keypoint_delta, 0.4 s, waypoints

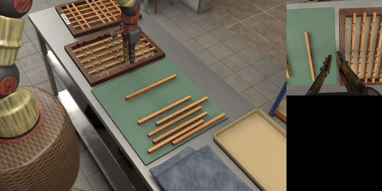R -31 940 1080, 0 100 1, -55 -1 84, 18. Base. Camera 1056, 2 74 67, 100 -3 0

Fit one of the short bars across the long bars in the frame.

R549519384501500499501501499 B500500500
